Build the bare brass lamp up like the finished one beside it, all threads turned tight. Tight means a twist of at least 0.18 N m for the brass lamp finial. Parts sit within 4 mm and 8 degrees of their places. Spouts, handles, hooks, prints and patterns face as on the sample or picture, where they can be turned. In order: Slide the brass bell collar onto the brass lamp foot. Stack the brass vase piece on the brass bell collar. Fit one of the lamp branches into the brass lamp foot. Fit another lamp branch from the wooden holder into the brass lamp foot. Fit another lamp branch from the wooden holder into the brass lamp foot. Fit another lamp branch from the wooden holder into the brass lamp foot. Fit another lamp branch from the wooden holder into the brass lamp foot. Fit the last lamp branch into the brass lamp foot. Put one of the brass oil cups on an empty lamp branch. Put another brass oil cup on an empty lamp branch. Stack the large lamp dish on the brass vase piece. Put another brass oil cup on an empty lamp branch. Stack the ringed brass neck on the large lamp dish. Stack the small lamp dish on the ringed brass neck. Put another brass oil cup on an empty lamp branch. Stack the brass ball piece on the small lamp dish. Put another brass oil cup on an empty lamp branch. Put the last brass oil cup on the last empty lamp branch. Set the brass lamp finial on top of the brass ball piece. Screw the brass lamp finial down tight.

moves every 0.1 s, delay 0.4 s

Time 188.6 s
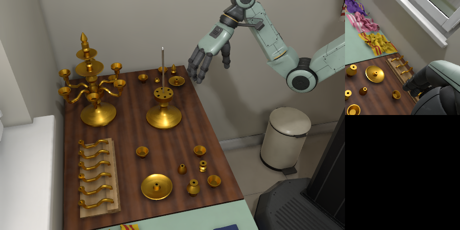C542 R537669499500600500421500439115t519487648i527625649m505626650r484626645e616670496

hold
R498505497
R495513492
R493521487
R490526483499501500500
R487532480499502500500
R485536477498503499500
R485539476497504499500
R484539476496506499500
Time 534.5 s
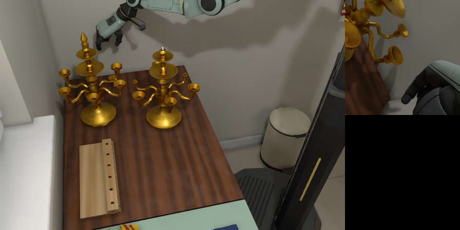C542 R428698588480592535413499451041t520514649i520597650m508552590r487549579e538625548

R500520500e500520500
R500519500e500520500
R500519500e500520500
R500520500e500520500
R500521500e500520500
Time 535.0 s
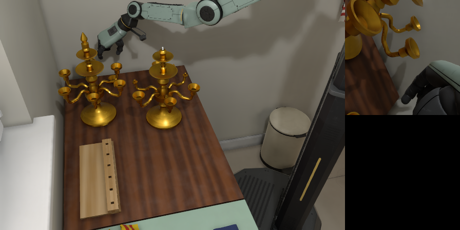C542 R428711588480591535413499451041t520514649i520597650m508552590r487549579e538635548

R500520500e500521500
R500520500e500521500
R500521500e500521500
R500521500e500521500
R500520500e501521500
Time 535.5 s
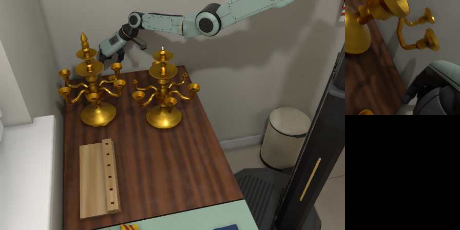C542 R428722588480591535413499451041t520514649i520597650m508552590r487549579e538647548

R500519500e501522500
R500516500e502524499
R500510500e502519499
R500504500
hold
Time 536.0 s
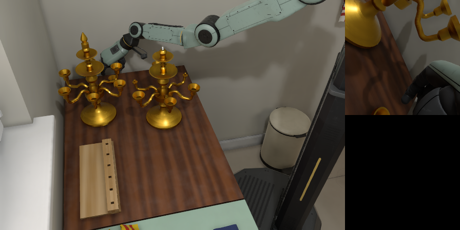C542 R428734588480591535413499451041t520514649i520597650m508552590r487549579e538658548

hold
hold
hold
R500505500
R501509500500500501500
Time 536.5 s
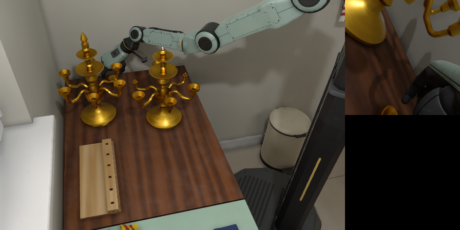C542 R428736588480591535413499451041t520514649i520597650m508552590r487549579e538663548

R501511500
R500512500
R500508500
R500505500
hold
hold
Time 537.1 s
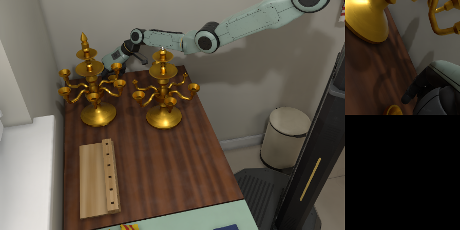C542 R428740588479591535413498451041t520514649i520597650m508552590r487549579e537661548

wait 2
Rt500503500i500497500
Rt500505500i500495500
hold
Rt500504500i500495500
Rt500504500i500494500
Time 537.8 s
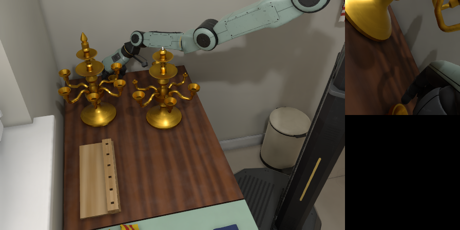C542 R428742588479591535413498451040t520515649i520597650m508552590r487549579e536660549

Rt500504500i500494500
Rt500504500i500494500
Rt500500499i500493500
Rt500501499i500497499
Rt500505499i500494498m500500499r500500499
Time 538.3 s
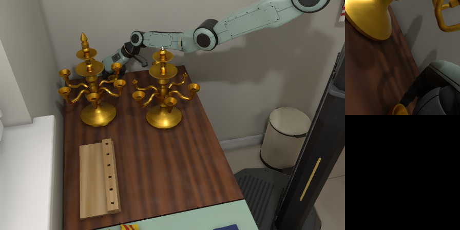C542 R428742588479591535413498451029t520521649i520588650m508552590r487549579e536661549

Rt501510499i501493498m500499496r500500496
hold
R500498500t500509499m500500496r500500496
R501496500i501493499m500500496r500500497
R501496500m500500496r500500497
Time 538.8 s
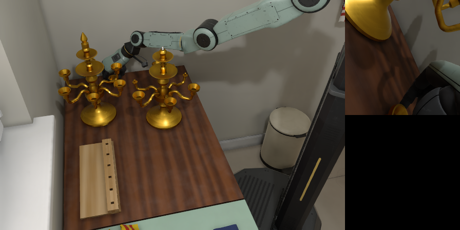C542 R428742588479591535413498451027t520522648i520584650m508552588r487549578e536661549

Rm500500496r500501497
R500499500
Rm500500496r500501497
hold
Rm500501497r500501497
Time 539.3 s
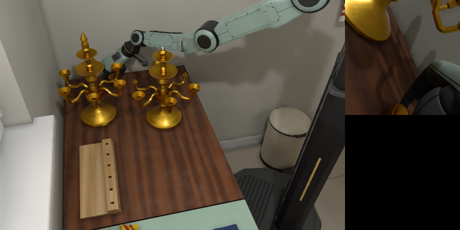C542 R428741588479591535413498451026t520523649i520585650m508552582r487549572e537662548

hold
R500499500
Rm500502499r500501499
hold
hold
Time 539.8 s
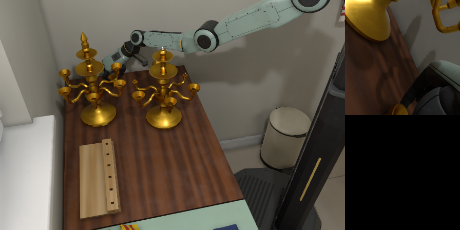C542 R428741588479591535413498451027t520523649i520585650m508553577r487551568e537662548

R500498500
R500493500e500494500
R500487499e500487500
R500481499e500481500
R501477499e501481500
R501472500e502482499
R501474500e502481499
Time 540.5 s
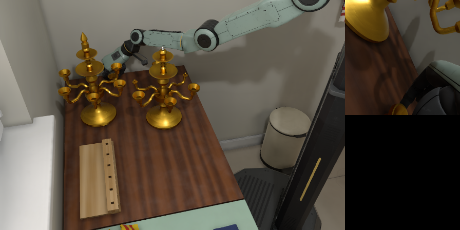C542 R428738588479591535413498451027t520523649i520585650m508554576r487552567e537659548

R500478500e500478500
R500478500e499478500
R500478500e500478500
R500477500e500478500
R500478500e499478500
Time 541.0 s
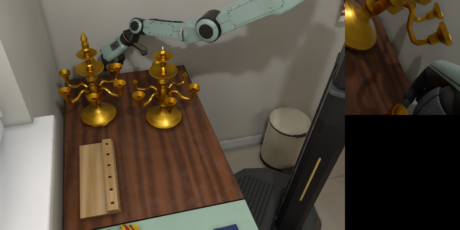C542 R428724588479591535413498451027t520523649i520585650m508554576r487552567e538648548

R500478500e500479500
R500479500e500479500
R500479500e500479500
R500480500e500479500
R500481499e499479500
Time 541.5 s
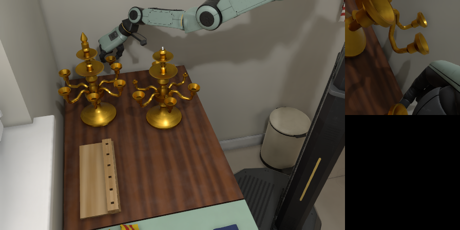C542 R428712588479591535413498451027t520523649i520585650m508554576r487552567e538636548

R501484499e498477501
R500489500e498481501
hold
hold
hold
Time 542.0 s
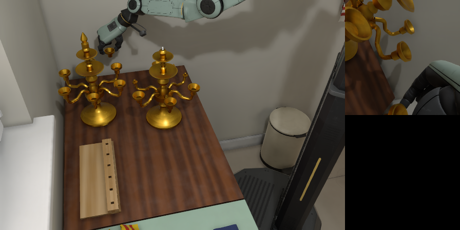C542 R428702588479591535413498451027t520523649i520585650m508554576r487552567e537624548

hold
hold
R505497494500501500500
R509494489500503499500
R513493485500505499500
R514490485500507499500
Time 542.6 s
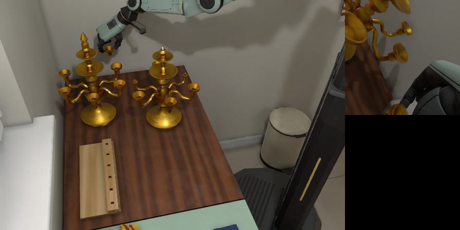C542 R428701588479591535413498451027t520523649i520585650m508554576r487552567e537622548

R516490484500509499500
R517488480500511499500
R520488476499512499500
R521487473499514499500
R523488468500516498500
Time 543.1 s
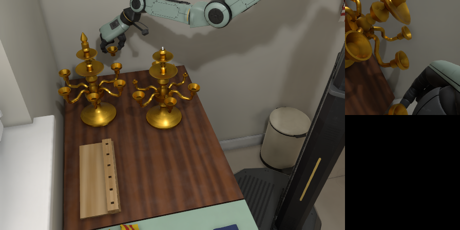C542 R435697582483592536409499460027t520523648i520585650m508554576r487552567e548637539

R523490463500517498500
R522492461499518499500
R521495460499518499500
R519499458500518499500
R517503458500517499500
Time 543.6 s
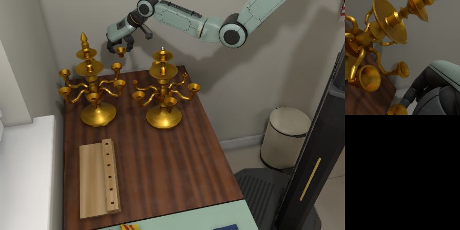C542 R447691567495592538401501485027t520523648i520585650m508554576r487552567e561649525

R514507461499514499500
R510510468499511499500
R505512479500507499500
R502511488500504499500
R501507494500502499500
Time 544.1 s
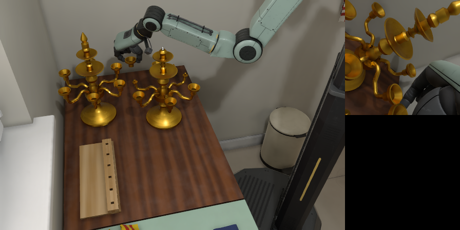C542 R459690545508593537402501518027t520523648i520585650m508555576r487552567e569654513

R501502497
hold
hold
hold
R498502500501500499500
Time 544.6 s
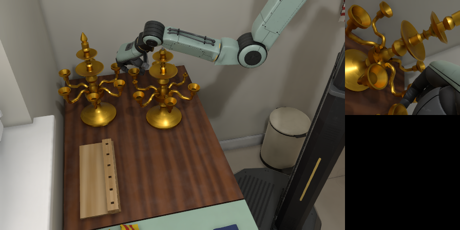C542 R462695536512593536404502528027t520523648i520585650m508555576r487552567e570654511

R496504500502500498500
R497504500
R499503499
R501503499
R501503500
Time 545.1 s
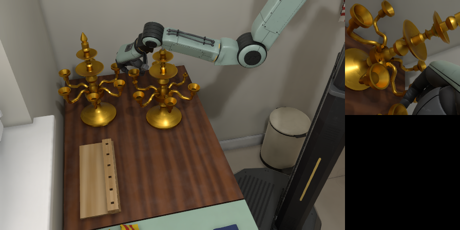C542 R461696536514592537404503528027t520523648i520585650m508555576r487552567e569653510

R501504500
R501505500
R500505500
R500503500
R500501500
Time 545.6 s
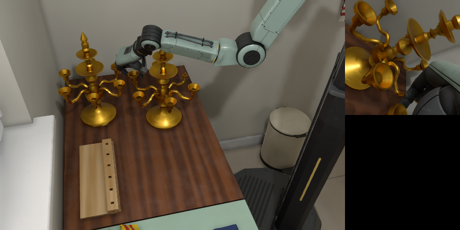C542 R461698536514592537404503528027t520523648i520585650m508555576r487552567e569653510

hold
hold
hold
Rt500504500i501496500
R500499500500499500500t500499500i500499500
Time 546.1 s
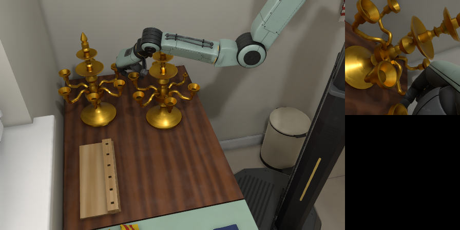C542 R461700536514592537404503528027t520523648i520585650m508555576r487552567e569653510

R500499500500500500500i500501500
R501499500
R500497498t500499500i500501500
R499494498i500501500
R498488500500501500500t500495500i500505500m500500501r500500501
R497483505499501500500t500492500i500510500m500499506r500498506
R497482517498502500500i500510500m500500507r500497508
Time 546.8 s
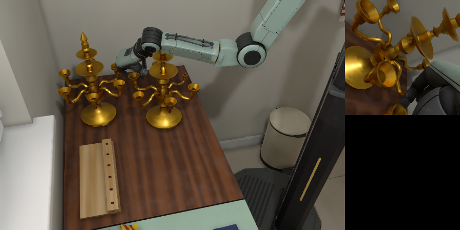C542 R461699535514592537404503528030t520522649i520587650m508555576r487552567e569653510

R499486530498504501500t500497500m500500507r500497508
R502493541498504501500m500500506r500499506
R504499547497504501500m500499505r500500504
R508505549497505502500m500499504
R511510548497505502500m500499503
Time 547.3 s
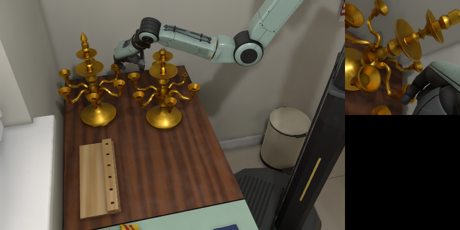C542 R460692542515593535405503532043t520514649i520597650m508554583r487548575e566652513

R514515545497505502500r500500501
R515517544498504502500
R517520542498504502500
R518522540498504502500
R519524539498504502500
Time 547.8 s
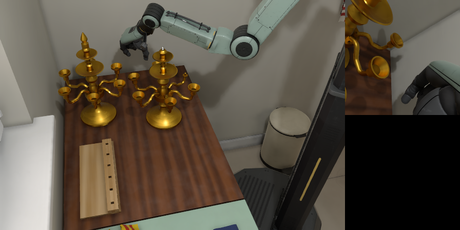C542 R464695568515595527408503540042t520514649i520598650m508553589r487548579e567652522

R520526537499504503500
R522529534499503503500
R523531531499503503500
R522533528499503502500
R522535525499502502500
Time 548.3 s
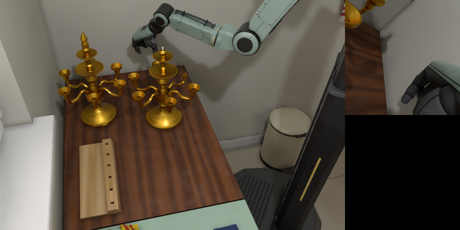C542 R474708591513597522412502547042t520514649i520598650m508552590r487548580e572653529

R519534520500502502500
R515532514500501501500
R509525508500501501500
R504519503
R501511501
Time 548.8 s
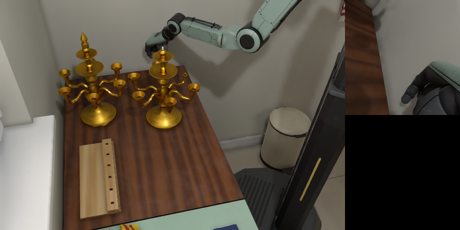C542 R485727606510598518414500551042t520514649i520598650m508552590r487548580e576653534

R501505501
hold
hold
hold
R500504499
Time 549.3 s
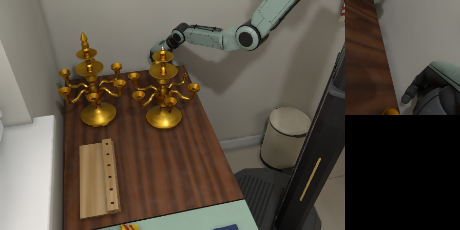C542 R488736608510598518414499552042t520514649i520598650m508552590r487548580e575652536

R500509499
R500511500
R499510500
R500508500
R500504500
hold
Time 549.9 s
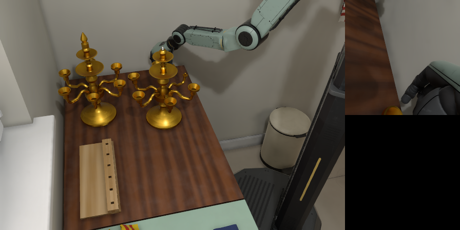C542 R488739608510598518414499552042t520514649i520598650m508552590r487548580e574652537

hold
Rt500502500i500499500
Rt500505500i500496500
Rt500505500
R500500500t500505500i500495500
Rt500504500i500495500
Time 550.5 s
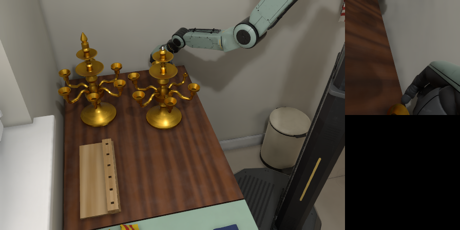C542 R488742608510598518414499552042t520514649i520598650m508552590r487548580e573651538

Rt500504500i500494500
Rt500503500i500494500
Rt500504500i500494500
Rt500499500i500494500
Ri500497500
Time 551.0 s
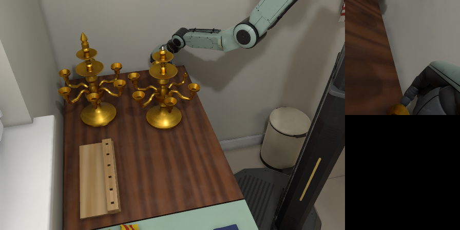C542 R488742608510598518414499552031t520521649i520590650m508552590r487548580e573651538

Rt500504500i500495499m500500499r500500499
Rt501510499i501493498m500500496r500500497
Rt501509499i501492498r500500496
R500498500t500509498i501491498m500500496
R500494500m500500496r500500497
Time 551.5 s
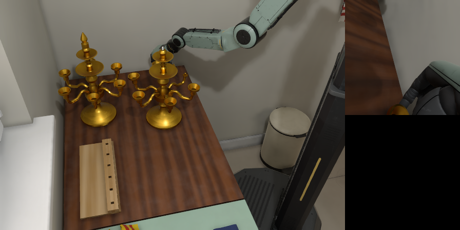C542 R488742608510598518414499552028t519521649i520585650m508552589r487548580e573651538

R500486499m500500496r500500497
R501478496t501508499m500500496r500500497
R503471490499501501500m500500496r500501497
R505466485m500500496r500501497
R509466478499502501500
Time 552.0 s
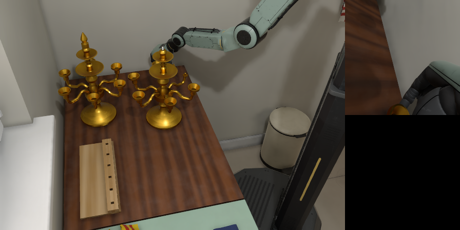C542 R488739608510598518414499552026t519523648i520584650m508553583r487548574e574652537

R511466473498503501500m500501497r500501497
R513468468498504501500
R515469464498504501500
R517471461498504500500t500509499r500502499
R518473460499505500500
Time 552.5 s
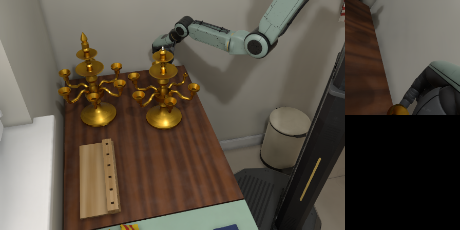C542 R492721598508598516416498554026t519523648i520584650m508553577r487550570e585657527

R519475459499505500500
R519477458499505500500
R519479458499506500500
R519480458499506499500
R518483460499506499500
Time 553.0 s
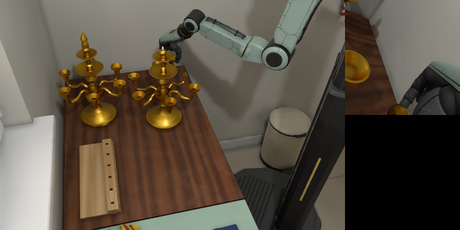C542 R502705577507599514421497561026t519523649i520584650m508554576r487552568e600661515

R515487464500505499500
R512493472500504499500
R508500480500503499500
R504502488499502499500
R502502494499501499500
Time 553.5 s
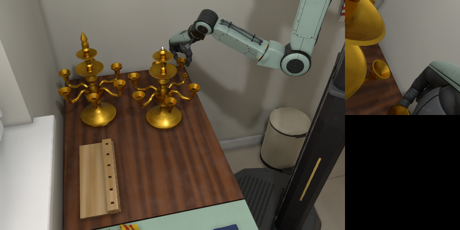C542 R512695555508599513428497569026t519523649i520584650m508554576r487552568e613661509

hold
R500500499
hold
hold
R500502501499500499500
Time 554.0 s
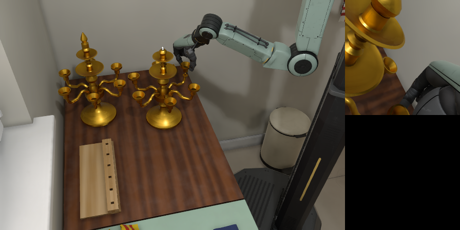C542 R515695549510599513431497572026t519523649i520584650m508554576r487552568e616661509

R499505501498500499500
R499504501498500499500
R500503500
R500503500
R500503500
R500504500
